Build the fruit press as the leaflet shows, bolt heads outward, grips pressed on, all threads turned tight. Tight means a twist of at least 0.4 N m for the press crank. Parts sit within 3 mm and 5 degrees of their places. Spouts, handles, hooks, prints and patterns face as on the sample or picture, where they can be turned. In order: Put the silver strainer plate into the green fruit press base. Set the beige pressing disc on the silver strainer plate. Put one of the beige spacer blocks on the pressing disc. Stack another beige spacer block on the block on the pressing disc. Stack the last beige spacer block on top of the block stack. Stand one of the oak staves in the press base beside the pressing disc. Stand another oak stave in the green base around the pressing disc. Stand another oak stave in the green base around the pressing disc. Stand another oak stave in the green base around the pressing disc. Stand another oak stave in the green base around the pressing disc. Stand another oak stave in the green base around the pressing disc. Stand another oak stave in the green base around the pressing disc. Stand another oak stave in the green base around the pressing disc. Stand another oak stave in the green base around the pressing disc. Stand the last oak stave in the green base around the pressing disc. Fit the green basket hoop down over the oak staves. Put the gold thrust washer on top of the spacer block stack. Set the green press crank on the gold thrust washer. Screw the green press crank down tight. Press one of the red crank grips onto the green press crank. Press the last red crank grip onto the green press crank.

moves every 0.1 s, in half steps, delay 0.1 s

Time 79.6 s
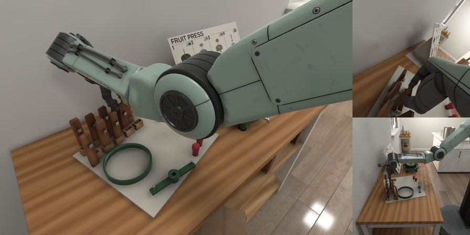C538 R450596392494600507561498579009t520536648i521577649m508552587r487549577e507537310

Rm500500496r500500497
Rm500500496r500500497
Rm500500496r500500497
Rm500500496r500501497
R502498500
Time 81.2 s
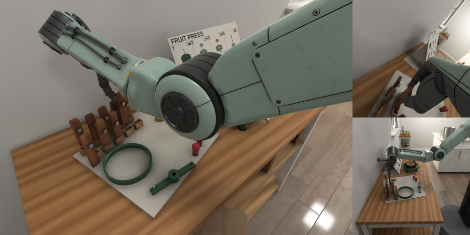C538 R451584392494600508560498580010t520537648i521577649m508554576r486552568e508538309

R556450515498470498500
R570454524500466498500
R585462533500464498500
R592468540500462498500
R595474545500462498500
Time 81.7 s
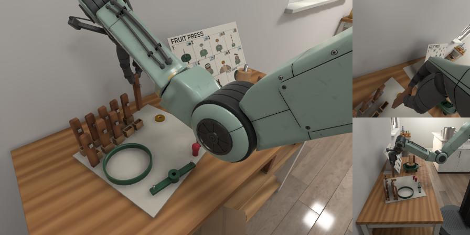C538 R468571397494600505533498594010t520537648i521577649m508554576r486552568e522549309

R598480547500462498500
R598486549502462500500
R598492549502462500500
R598494549502462500500
R598496549500464500500t503517495
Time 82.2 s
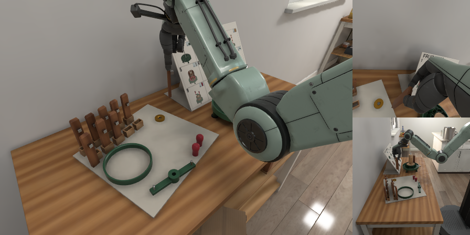C538 R495566410493600503497497600010t520537648i521577649m508554576r486552568e540555315

R600500549500464500500
R600502549502462500500
R600504549502462500500
R600504547500462500500
R601506544500462500500
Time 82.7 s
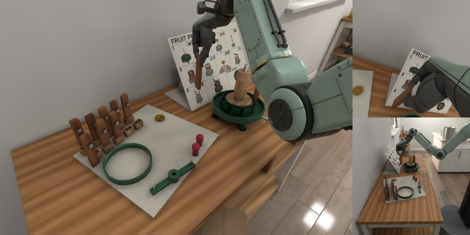C538 R522566423493600501462496592010t521537648i521577649m508554576r486552568e558554324

R601508542500462500500
R600510538500462502500
R599512532500464502500
R591514524500464500500
R581516516498462500500
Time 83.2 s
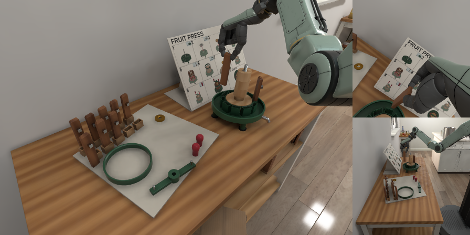C538 R550569434492600498431496572010t521537648i521577649m508554576r486552568e575543336

R569516508498462500500
R555516501498464500500
R532512497498474498500
R512504498
hold
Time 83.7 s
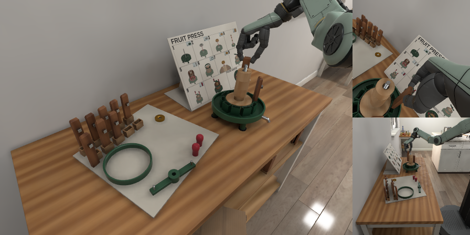C538 R567573436493600494411497546010t521537648i521577649m508554576r486552568e585530346

hold
R500506500
R502512500502498498500
R502516500
R500516500
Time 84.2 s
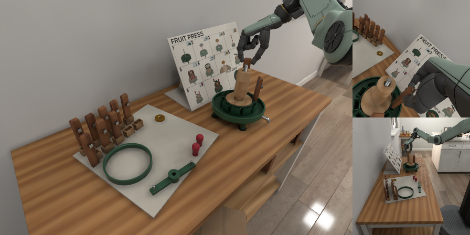C538 R568575436494600494411498545010t521537648i521577649m508554576r486552568e586530346

R500518500
R500520500
R500524500
R500526500
R500526500
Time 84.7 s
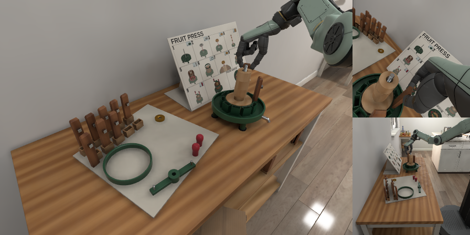C538 R568580436495600494411498545010t521537648i521577649m508554576r486552568e585530346

R500526498
R500520498
R500514500
hold
hold
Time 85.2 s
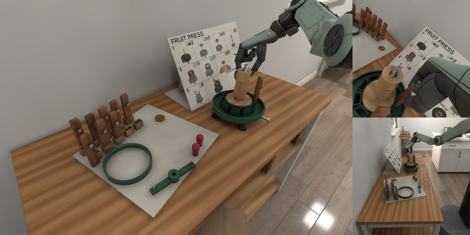C538 R568587435495600494411498545010t521537648i521577649m508554576r486552568e585531345

hold
Rt501509498i501492498
Rt499500500i500499500
Rt500499500i500501500
hold
R498500500t500499500i500501500
hold
R500498500
R500492500
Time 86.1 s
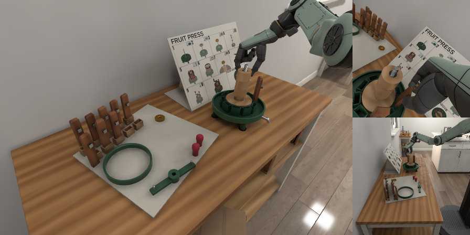C538 R567586436495600494411498545013t520534649i521579650m508554576r486552568e585531345

R500482498
R500470498
R496462499m500500501r500500501
R472456502504500497500t500498500i500501500m500499506r500498505
R443456502507500496500t499497500i499501500m500500507r501497508
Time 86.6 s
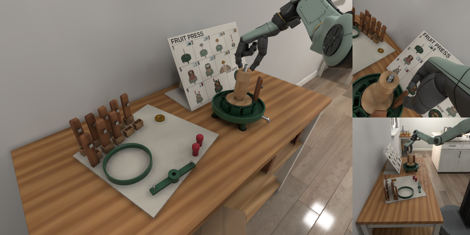C538 R567579436495600495411498545013t520534649i521579650m508554576r486552568e585531345

R416464497511500494500m500500507r501497508
R400472490513500493500m500501505r500499506
R392482484517502492500m500500503r500500504
R391492478519504492500t500502500m500498506r500500503
R390502472521506492500t500501500
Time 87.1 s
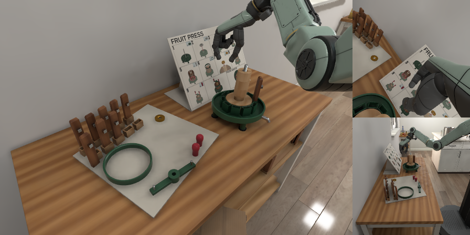C538 R542571434502600508411498546016t520532649i520580650m508554585r486549578e572540340

R390506470523506491500t500505499i500496499m500499503r500499500
R391510468523506491500t500501500i500500501r500500501
R393514465523506491500t500502500i500498500
R393516465525506491500t500505499i500496499m500500499r500500499
R393518465524506489500t500499500i500498500m500500501r500500499
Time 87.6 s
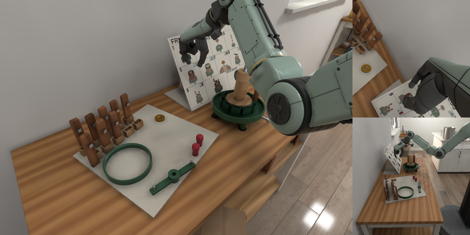C538 R512574426512595528414496551012t520535648i520579650m508552589r487548580e556552325

R392520463524508489500t500503499i500496499m499500500
R392520463524508489500t501508498i502491498m500500497r500501497
R394522463524508487500t500499501i500501501m500500501r500500501
R396524462522508487500t500501500i500499500m500500501r500500501
R394526463520506490500t499494502i498506502
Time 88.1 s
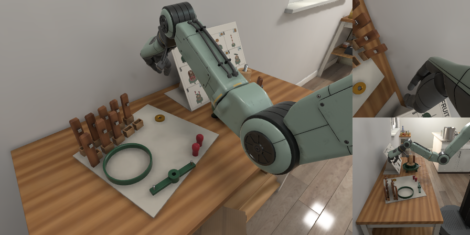C538 R483579417526585547418494556004t520539648i521574649m508552588r487549578e541558310

R394528463520506490500r500500501
R396530462518506490500
R400532462514504491500i500501500
R413532467511502492500
R433530471509502494500
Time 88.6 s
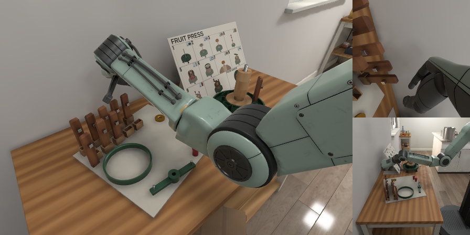C538 R455586408536573558420493560010t519535649i521577650m508552589r487548580e526555303

R464518483
hold
R500498502
hold
R500502500
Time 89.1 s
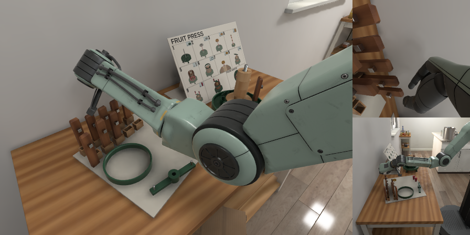C538 R448589405538571560420492560011t519535649i521577650m508552589r487548580e520552302

R502510500
R502518502t500503500i500498500
R502526502t500506500i500495500
R502530502t500506500i500495500
R500526500t500506500i501494500
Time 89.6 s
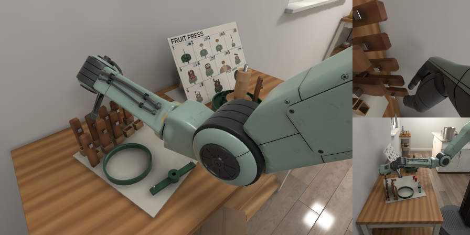C538 R449594405538571560420492560006t519539649i521574650m508552589r487548580e520552302

R500516500t500505500i501494500
Rt500505500i501494500
Rt500501499i500498499
Rt501508497i501492497m500500498r500500498
Rt502515494i502485494m500500496r500500496
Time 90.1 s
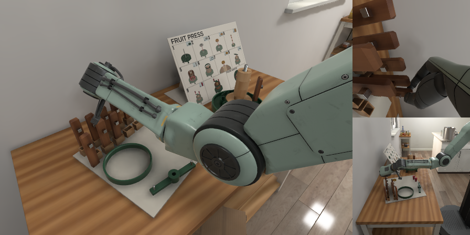C538 R449597405538571560420492560000t519542649i521570651m508552589r487548580e521553302

Rt502520493i503481493
Rm500500496r500500496
Rm500500496r500500497
Rm500500496r500500497
R500498500m500500496r500501497
